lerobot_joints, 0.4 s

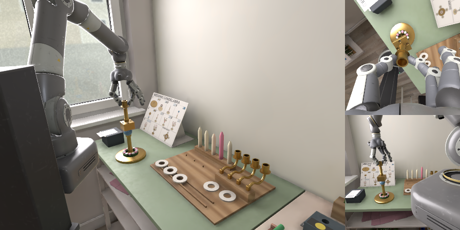R joints -17 27 -23 95 -7 70 48, 620 -10 1085, 0 0 -100, 21 -98 0, 23, tips 0 -25 176, 30 95 176, 0 22 178, -30 95 176. Torso joints 811. Base. Camera -496 -482 1405, 93 18 -33, 18 -98 -5
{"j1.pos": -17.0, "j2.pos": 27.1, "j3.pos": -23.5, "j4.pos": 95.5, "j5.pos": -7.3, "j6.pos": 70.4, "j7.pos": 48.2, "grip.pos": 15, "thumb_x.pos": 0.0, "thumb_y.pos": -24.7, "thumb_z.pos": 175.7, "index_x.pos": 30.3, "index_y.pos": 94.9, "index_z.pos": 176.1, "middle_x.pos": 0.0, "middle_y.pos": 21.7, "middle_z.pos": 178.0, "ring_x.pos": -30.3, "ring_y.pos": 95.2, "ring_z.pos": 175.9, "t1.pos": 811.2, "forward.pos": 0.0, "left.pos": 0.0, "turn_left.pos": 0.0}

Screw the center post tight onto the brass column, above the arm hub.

{"j1.pos": -25.3, "j2.pos": 29.4, "j3.pos": -34.9, "j4.pos": 95.4, "j5.pos": -1.5, "j6.pos": 72.2, "j7.pos": 93.3, "grip.pos": 6, "thumb_x.pos": 0.0, "thumb_y.pos": -13.0, "thumb_z.pos": 171.9, "index_x.pos": 30.3, "index_y.pos": 94.4, "index_z.pos": 176.3, "middle_x.pos": 0.0, "middle_y.pos": 2.4, "middle_z.pos": 171.0, "ring_x.pos": -30.3, "ring_y.pos": 94.7, "ring_z.pos": 176.1, "t1.pos": 811.3, "forward.pos": 0.0, "left.pos": 0.0, "turn_left.pos": 0.0}
